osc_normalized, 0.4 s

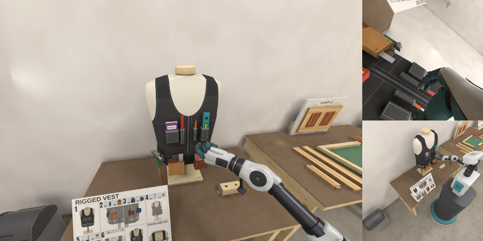R 491 -210 464, 100 -3 -4, 3 100 2, 46, tips 15 16 124, 24 77 126, 7 78 125, -10 40 66, -22 39 60. Base. Head -10 27. Camera 84 -21 820, 87 -15 -46, -18 -98 0

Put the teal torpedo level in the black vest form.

[-0.057, 0.058, -0.137, 0.000, 0.000, 0.000, 0.03, 0.000, 0.000, 0.000, 0.000, 0.000, 0.000, 0.000, 0.000, 0.000, 0.000, 0.000, 0.000, 0.000, 0.000, 0.000, 0.000, 0.000, 0.000, 0.000, 0.000]
